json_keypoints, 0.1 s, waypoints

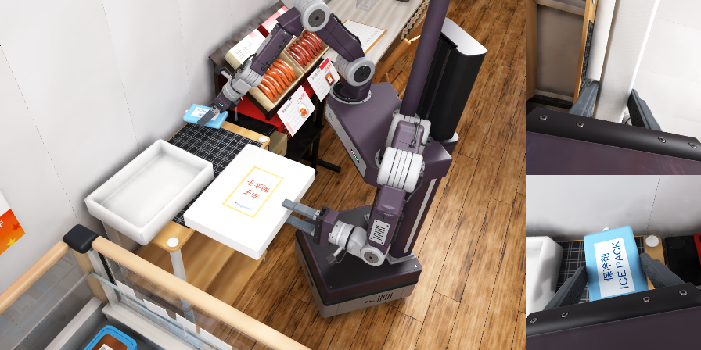R 568 -249 877, 52 -37 -77, -57 -82 0, 90. L 434 252 881, 70 -71 0, 0 0 100, 49. Camera 726 1030 1855, -19 -68 -71, -96 26 1
{"right": {"points": [505.4, -205.5, 969.3, 599.3, -204.3, 876.8, 537.1, -294.4, 877.2]}, "left": {"points": [349.3, 336.7, 881.5, 434.1, 251.5, 915.6, 433.7, 251.5, 846.6]}}

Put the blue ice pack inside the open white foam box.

{"right": {"points": [544.7, -166.7, 969.2, 634.7, -149.8, 877.1, 597.3, -242.0, 877.3]}, "left": {"points": [349.9, 336.7, 835.1, 434.9, 251.8, 865.9, 434.5, 251.8, 803.2]}}
